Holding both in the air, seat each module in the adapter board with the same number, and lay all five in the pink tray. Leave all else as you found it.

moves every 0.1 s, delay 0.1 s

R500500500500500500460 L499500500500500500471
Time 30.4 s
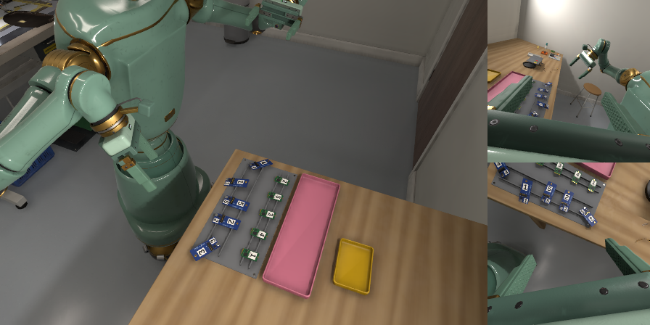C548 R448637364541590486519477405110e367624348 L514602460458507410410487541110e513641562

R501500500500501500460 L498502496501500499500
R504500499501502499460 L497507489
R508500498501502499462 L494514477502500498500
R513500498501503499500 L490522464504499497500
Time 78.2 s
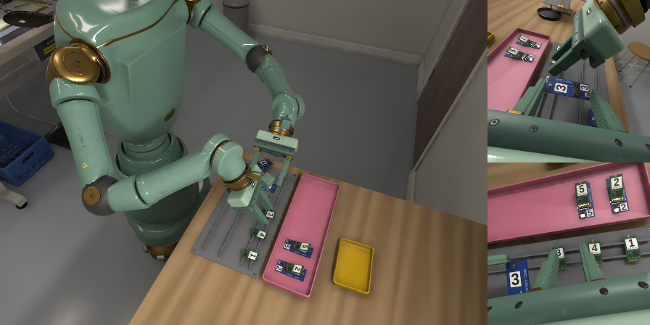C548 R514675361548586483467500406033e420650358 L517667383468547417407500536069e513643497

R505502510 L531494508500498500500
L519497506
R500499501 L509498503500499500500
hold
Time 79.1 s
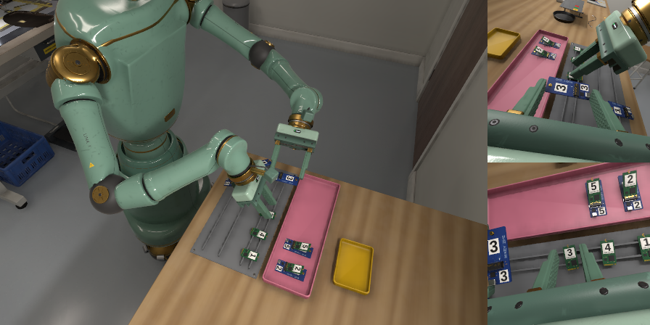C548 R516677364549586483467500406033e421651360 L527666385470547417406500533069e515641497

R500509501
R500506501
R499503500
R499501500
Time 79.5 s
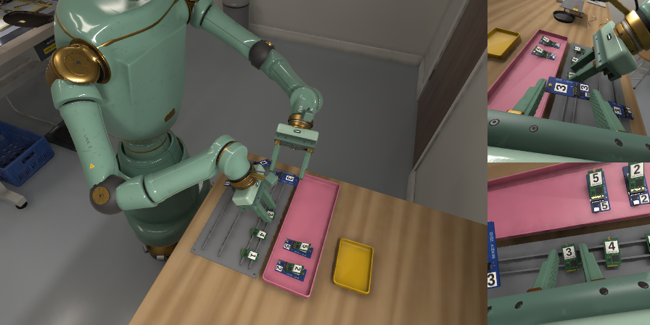C548 R516681364548586483467500406033e420653360 L527666385470547417406500534069e515641497

hold
hold
R500499500501500500477
hold
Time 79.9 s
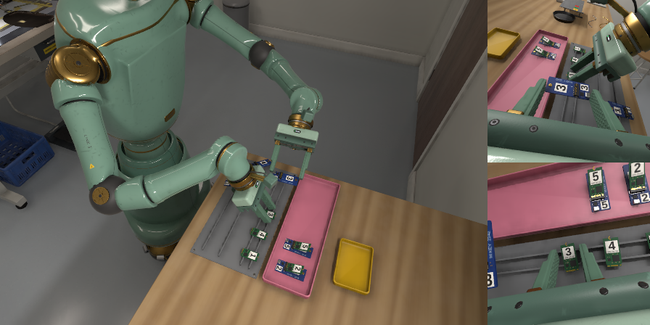C548 R516681364548586483467500406022e420653360 L527666385470547417406500534069e515641497

hold
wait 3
R499495501
R499490501499499499500
R501483500498499496500
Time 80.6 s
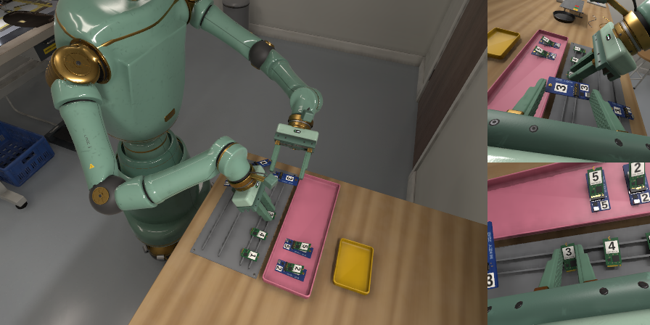C548 R516680364549586484467501406021e420652360 L527666385470547417406500534069e515641497

R502477500498500493500 L499499499
R504469501498500490500 L496500493
R506462501497500487500 L491500485
R510460503496500486500 L485500473500499500500
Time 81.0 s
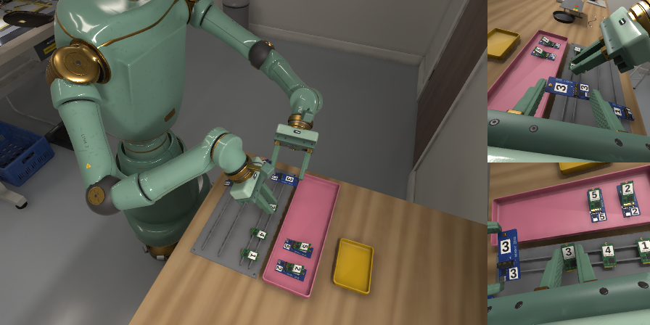C548 R518666364561577480468501405021e419650358 L525666382470547417406500534069e513640494

R514464504496500486500e505500503 L480501465
R512482503497500488500e501507505 L483501470
R507499502497500491500 L490500481500499499500
R503505502498500495500 L495500491
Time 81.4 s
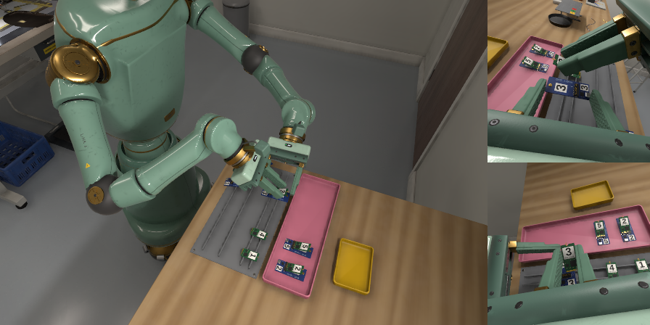C548 R522658365572566477468502405021e419652359 L519666371471547417406500533069e507638483

hold
R499500501500500499500
hold
hold
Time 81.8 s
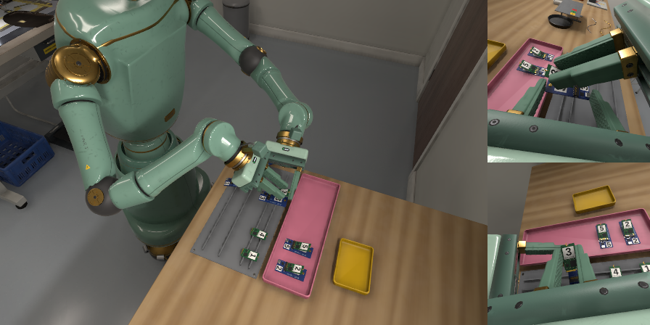C548 R523659366574563476468502405021e418653360 L518666369471547416405500533069e507638482

R499502500
R498504500499500500500
R498507500
R498508500499500500500
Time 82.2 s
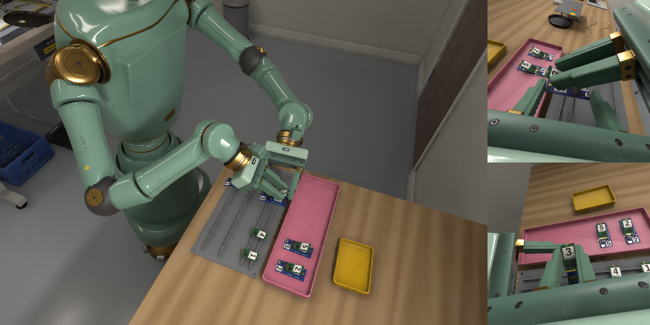C548 R522660365574563476468501405021e417653360 L518666369471547416405500533069e507638482

R498507500
R499504501
R500501501
hold
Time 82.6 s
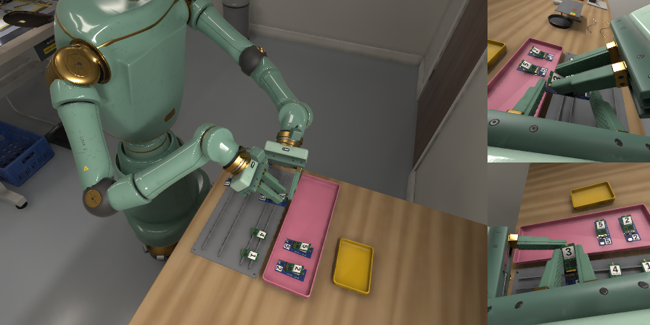C548 R522663365574563476468501405021e416654360 L518666369471547416405500533069e507638482

hold
R499500501500501502500
R499500502500501504500
R498501502
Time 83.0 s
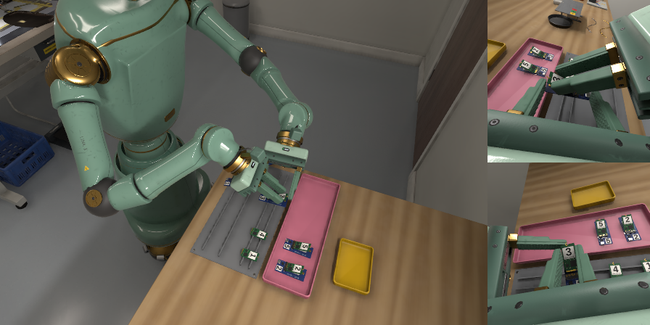C548 R522663366572565475467500406021e418654360 L518666369471547416405500533069e507638482

R496501502501501501500
R495501502
R495502502
R494502503501501500500
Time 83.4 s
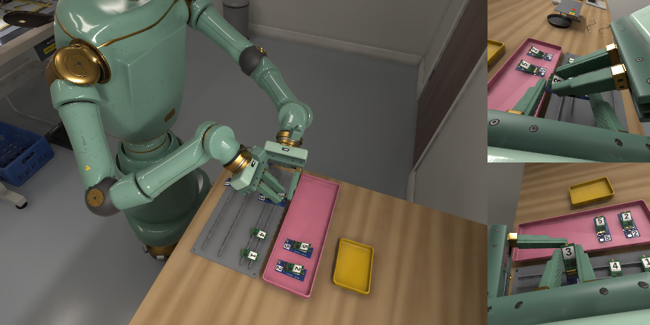C548 R521663366572565475466500406021e417654360 L517666369471547417406500533069e507638482

R494503503
R494503503500501501500
R494503503
R494503503
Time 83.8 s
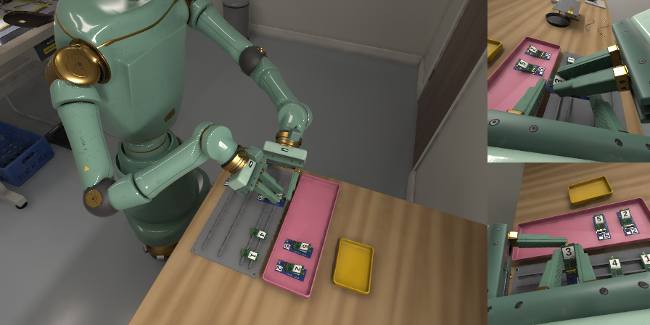C548 R520664366572564473465501406021e416655360 L517667369470547417406499534069e507638482

R493503503501500502500
hold
R496502503
hold
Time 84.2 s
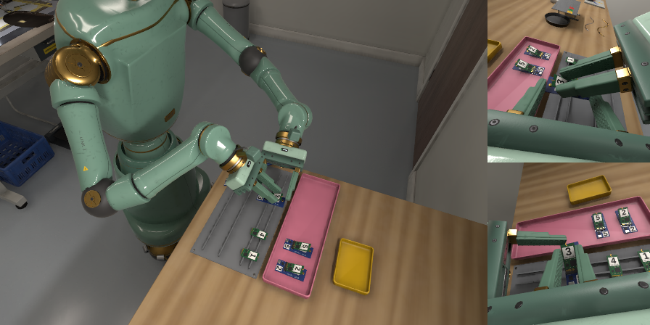C548 R519664366572564473465501406021e415655360 L517667369469547417406499534069e507638482

hold
R499501502
R501500501501499501500
R502499501500498501500
R502498500
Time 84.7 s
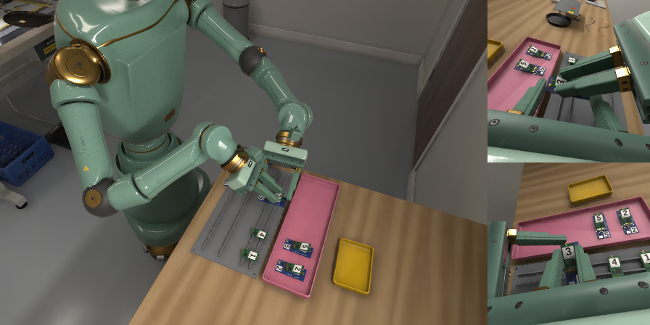C548 R520664366572565475466500406021e416654360 L518667369471547417406500533069e507638482

R502498500500499501500
hold
R501499500
hold
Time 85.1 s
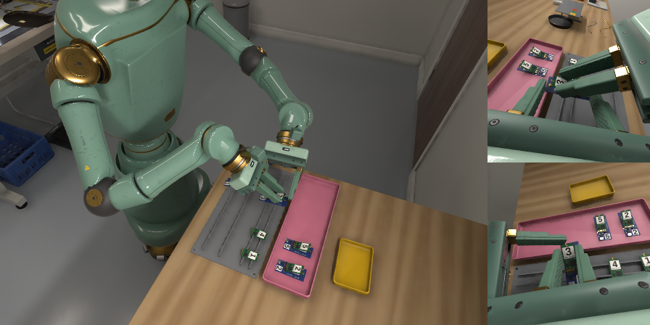C548 R521664366571566475467500406021e417654360 L518666369472547416405500532069e507638482

hold
L499499500500500500512
hold
L499499501
hold
